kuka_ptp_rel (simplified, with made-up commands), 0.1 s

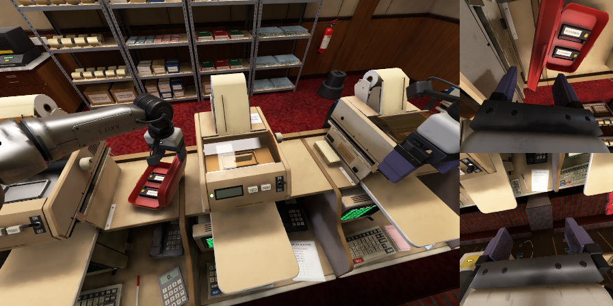R joints 156 72 -126 120 -61 105 -134, 351 -380 404, 0 0 -100, 0 -100 0, 94. L joints 110 16 -121 71 -62 74 25, 631 106 224, 0 -1 -100, 36 93 0, 64. Torso joints 552. Base. Camera 237 -15 649, 65 -13 -75, -19 -98 0

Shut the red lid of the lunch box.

L: PTP_REL {A1 -0.95, A2 0.01, A3 -0.30, A4 0.35, A5 -0.66, A6 -1.06, A7 0.38}
